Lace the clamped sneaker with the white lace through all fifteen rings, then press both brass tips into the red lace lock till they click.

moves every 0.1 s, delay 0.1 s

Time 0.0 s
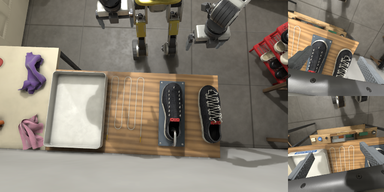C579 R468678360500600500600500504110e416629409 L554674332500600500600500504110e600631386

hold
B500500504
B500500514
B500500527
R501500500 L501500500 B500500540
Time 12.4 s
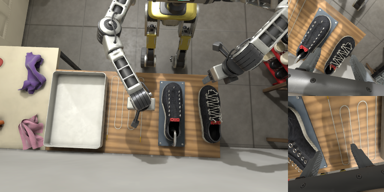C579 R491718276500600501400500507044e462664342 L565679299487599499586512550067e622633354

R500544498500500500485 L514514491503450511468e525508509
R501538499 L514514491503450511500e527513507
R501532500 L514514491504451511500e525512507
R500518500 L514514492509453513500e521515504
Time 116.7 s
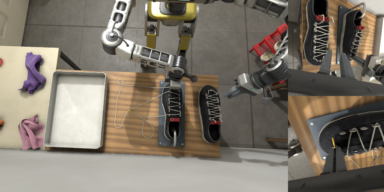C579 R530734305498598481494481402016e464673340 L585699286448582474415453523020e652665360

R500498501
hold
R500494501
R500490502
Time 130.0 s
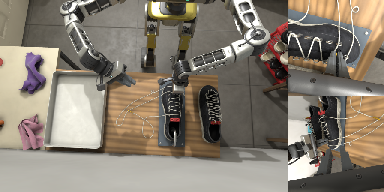C579 R482702302569567472428566480020e416686381 L533731299498598480505520598003e601663332

L498482497508480516500
R503501500500501500500 L501488495512473521500
R520504501501501500500 L502491494513471523500
R539506502502501499500 L503490494513470523500
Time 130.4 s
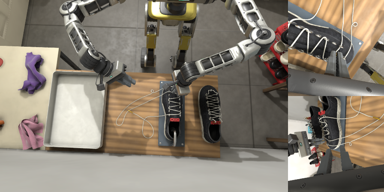C579 R483702302569567471428566481020e416686380 L532724297478597490469502595003e611666333

R551507502502502499500 L503490495513470523500
R555508503502502499500 L503491495513471524500
R555508504502502499500 L503491495513471524500e531511512
R554508503502502499500 L503491495513470523500
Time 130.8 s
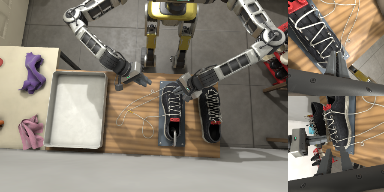C579 R506705303569567472428568485020e423687369 L533720295448585493436467569003e625672337

R551512501502502499500e524500472 L503491496513470523500
R545516498 L503492497513473522500
R535518495500501500500 L503495498508483514500
R524518494
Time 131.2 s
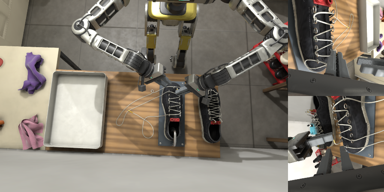C579 R527711302569567472428569488020e433689358 L534716293428567482431434530003e635675342

R512511495
R503504498
hold
hold
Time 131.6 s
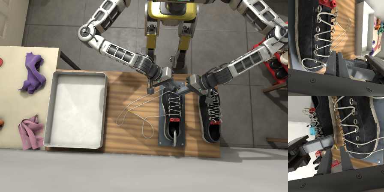C579 R532715300569567471428569489020e435690356 L534716293428566481431433529003e635675342

R505506498490491503500
R509512496482483507500
R508511496487487505500
R505505498
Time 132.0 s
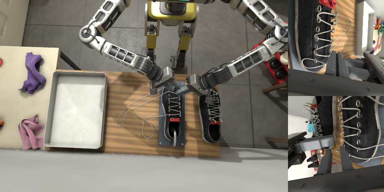C579 R534719299569567471428561467020e437692354 L534716293428566481431433529003e635675342

R502502500
R501501500500500500480
hold
hold
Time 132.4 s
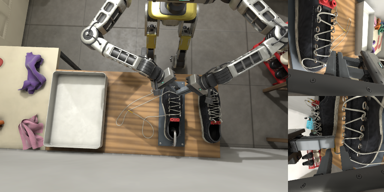C579 R535720299569566471428560465004e437692354 L535716293428566481431433529003e635675342

R500499500
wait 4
R501499500
hold
hold
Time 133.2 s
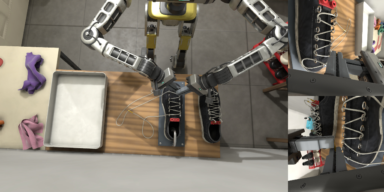C579 R535720299569567472428560465003e438692354 L535716293428566480431433529003e635675342

hold
R500499500 L499501500501500500511
hold
hold
hold
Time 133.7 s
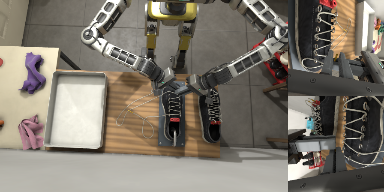C579 R535719299569566471428560465003e438692354 L534716293428566481431433528014e635675342

L508493502500500500506
L521482505
R500501500504506506500 L533476504499499497500
R500504500512515516500 L540478500499497492500
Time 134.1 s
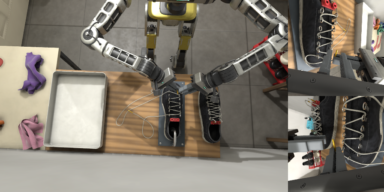C579 R535720299566569471425558469003e438691353 L543710294429568480430435528020e641673346

R500505500517523520500 L543481497500496488500
R500505500517529518500 L544483495500496487500
R500505499516532515500 L539485494500496489500
R501505499514533512500 L531488495500497491500
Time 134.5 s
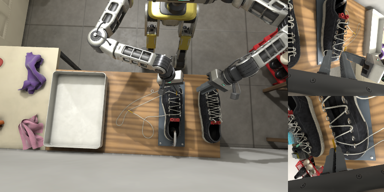C579 R535722299533590472409538517003e452680344 L561702292443579475418448524020e647667352

R502505498512535509500e532484489 L520493497500498494500
R502505497510537506500 L508497499
R501505497508537503500
R501506497506538501500
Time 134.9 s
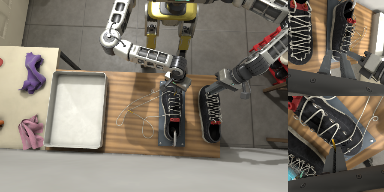C579 R536724298509597476430523568003e465675339 L567700291448581474415453523020e647666354

R501506496504538498500
R501505495502538496500
R500505494502538495500
R500505494501537495500
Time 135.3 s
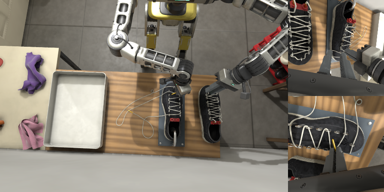C579 R536726295500598478480522596003e471676338 L566700291448581474415453523020e647666354

R499507495500529496500
R499511497500514498500
R499510498500503499500
R500505499
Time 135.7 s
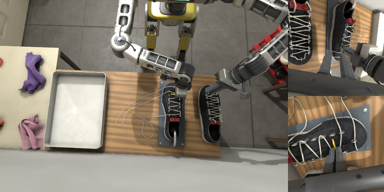C579 R536730294498598478507522597003e472678338 L566700291448581474415453523020e647666354

hold
hold
R500502499
R498504499
R495504500
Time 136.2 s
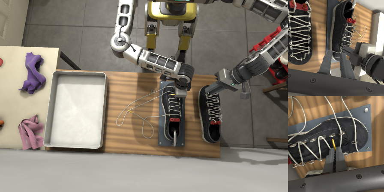C579 R536731293498598478507522597003e472679338 L566700291448581474415453523020e647666354

R491503500
R489502500
R489501500
R493501500
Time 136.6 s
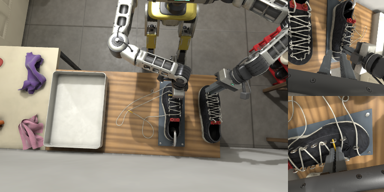C579 R532732294498598478507522597003e468679339 L566700291448581474415453523020e647666354

R498500500500500500513
hold
R500499500
R500498500
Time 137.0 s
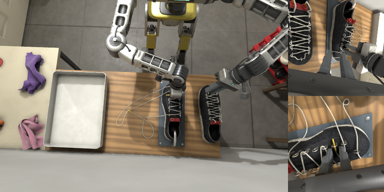C579 R531732294499598478507522597016e467679339 L566700291448581474415453523020e647666354

R500497500
R500492502
R498488503
R487491502
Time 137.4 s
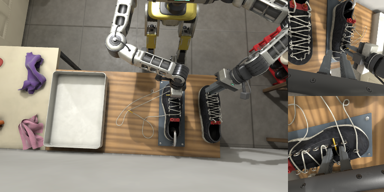C579 R530730294499598478506522597016e467678339 L566700291448581474415453523020e647666354

R476497501
R481500501
hold
hold
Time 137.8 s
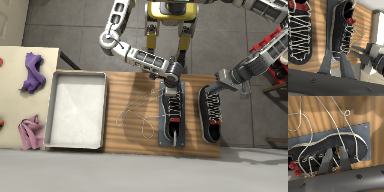C579 R523728295499598478507522597016e460678341 L566700291448581474415453523020e647666354

hold
hold
hold
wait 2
R499501499
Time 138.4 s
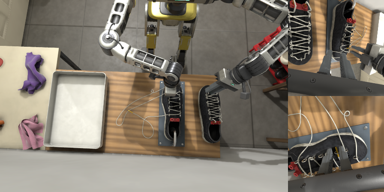C579 R524728295499598478507522597016e461678340 L566700291448581474415453523020e647666354

hold
R500500500
hold
R500502500
R499507499
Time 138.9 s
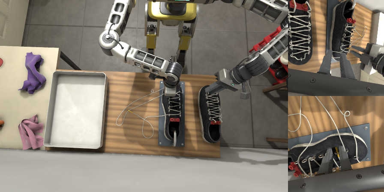C579 R524729295499598478507522597016e461678340 L566700291448581474415453523020e647666354

R498511498
R499512497
R500509498
hold
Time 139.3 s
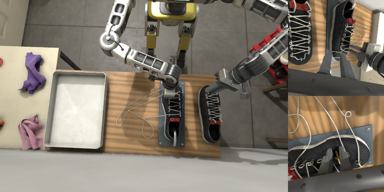C579 R523733294498598478507522597016e461680340 L566700291448581474415453523020e647666354

hold
R500500500500500500484
hold
hold
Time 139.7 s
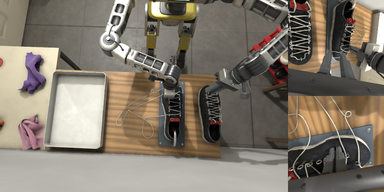C579 R523733294498598478507522597003e461680340 L566700291448581474415453523020e647666354

hold
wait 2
R490498501
R479495501
R472487502
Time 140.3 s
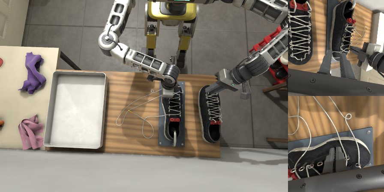C579 R519732294498598478507522597003e457680342 L566700291448581474415453523020e647666354

R469477504499499502500 L500500500
R466464508492496513500
R464454512484493525500e490462509
R463447516480491531500e493457511
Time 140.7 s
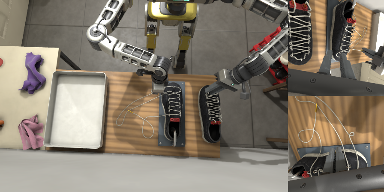C579 R504718298482592466495534594003e448670347 L566700291448581474415453523020e647666354

R462444517478490533500e493459514
R462443518478490534500e495453519
R463443518478491533500e494440530
R461444518482493524500e487444542
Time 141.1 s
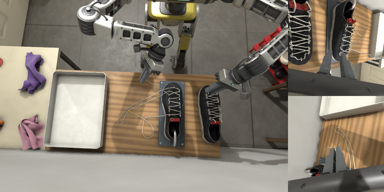C579 R488693306451558435460551576003e445648356 L566700291448581474415453523020e647666354

R457446519488496515500e471466548
R455448518492498507500e460488549
R454449517494499503500e456503551
R454449517494499502500e458512552
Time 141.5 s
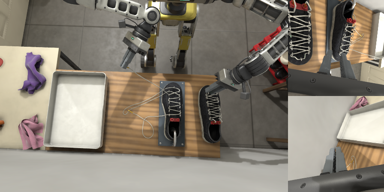C579 R468669315447541426449554567003e430640379 L566700291448581474415453523020e647666354

R454450517494499501500e464519549
R454449517494499501500e469526541
R454449516494499501500
R454450516494499501500
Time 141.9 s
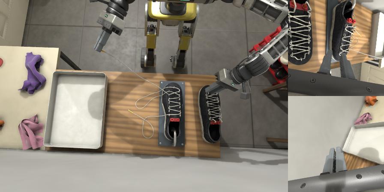C579 R448647323448534421447559560003e416651398 L566700291448581474415453523020e647666354

R454449517494499502500
R454449517494499502500e491520515
R454449517494498501500e495515507
R454450517495499501500
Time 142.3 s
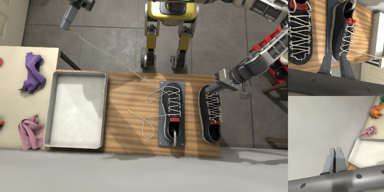C579 R428624331450526417444564554003e412660406 L566700291448581474415453523020e647666354

R454450517494499502500
R455449517494499502500
R454449517494499501500e503491496
R455449517494499501500e506485491
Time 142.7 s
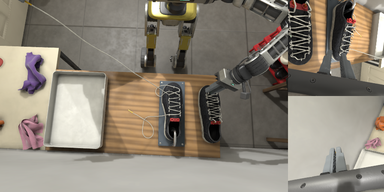C579 R408602340452518414442567547003e413658406 L566700291448581474415453523020e647666354

R456452516494499502500
R462457514495500502500
R468464512497500501500e512477490
R474470510e513476492
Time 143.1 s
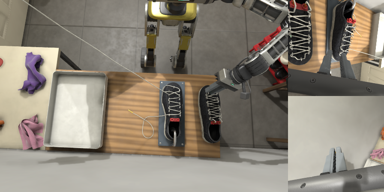C579 R390583347453512412441569541003e417648402 L566700291448581474415453523020e647666354

R477475507
R479476508
R484481505500500500500
R502504492505496501500
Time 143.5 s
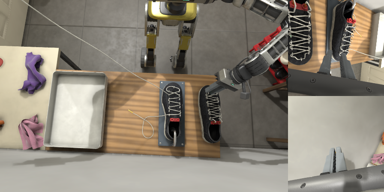C579 R381573350454512412440569541003e424637402 L566700291448581474415453523020e647666354

R521528478510491501500
R533546467515487501500e487522494
R540554463518484501500
R544558463519483500500
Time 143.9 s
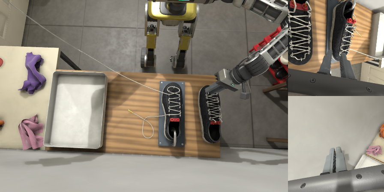C579 R394590337469530410432559543003e419645399 L566700291448581474415453523020e647666354

R545559463520483500500
R545560466520482501500
R546561470520482501500
R548562474520482500500
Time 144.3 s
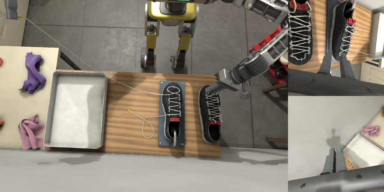C579 R413616322491555417420546539003e416653394 L566700291448581474415453523020e647666354

R549563478520482500500
R549564482520482501500e499511491
R550564485520483501500
R550563487520483501500
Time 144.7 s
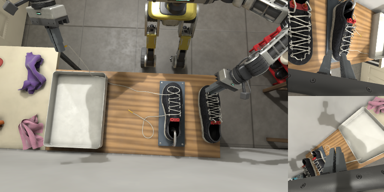C579 R434644313510577437411535529003e416658390 L566700291448581474415453523020e647666354

R550564488521482501500
R550564488520482500500
R550563488519483500500 L497500501
R550560488519483501500 L482500504500499500500
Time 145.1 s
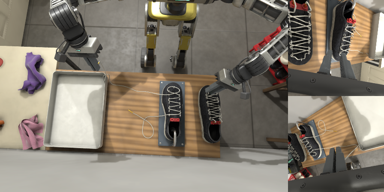C579 R456672307522592468405528514003e419662378 L566700291448581474415453523020e647666354

R551555489517484499500e521506465 L464501508501498500500e484489486
R550548489507487490500 L453501511501498500500e477486482
R548539489496491479500 L449501513501498501500e473486481
R548532489490494473500 L447500513502498501500e469488480
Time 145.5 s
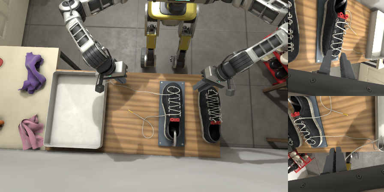C579 R478694301540590485409541498003e423669369 L547701296448582474414452519020e638661347

R549529488489494471500 L448500512502497501500
R550528488490494471500 L448500512501497501500
R549526489490495472500 L449502512501498501500
R541522490491496476500 L453507508501498501500
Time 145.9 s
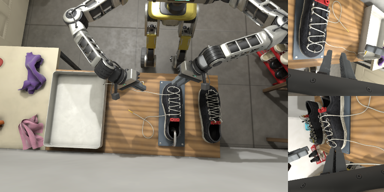C579 R500707296575563479434573482003e423685368 L524701302449582474414451515020e621656339

R531517492493497481500 L460513503
R517509495495499490500 L471519498
R505502498498500497500 L482521494
L492514496
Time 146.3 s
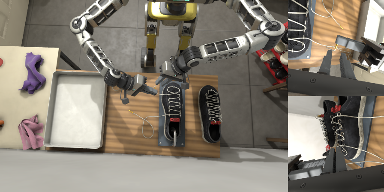C579 R509712293585547477448581474003e425693367 L511709302449582474414450514020e609658334

hold
L500500500
hold
hold
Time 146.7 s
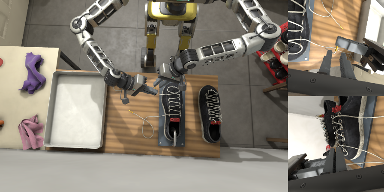C579 R509712293585547477448581474003e425693367 L510710302448582474414450514020e608659334

hold
hold
hold
hold
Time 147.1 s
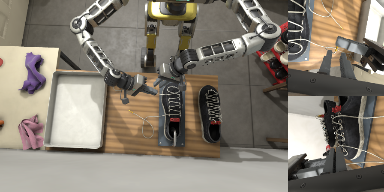C579 R509712293585547477448581474003e425693367 L510710302448582474414450514020e608659334

hold
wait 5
L496506497499503499500
L493512494497505499500
L493512495497504499500e492503497
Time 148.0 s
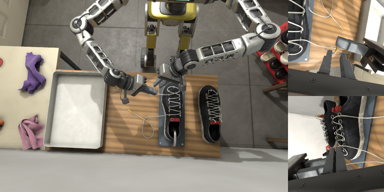C579 R509712293585547477448581474003e425693367 L509712301448582475414451517020e606660333

L496507497
L498502500500500500500
L500501500
hold
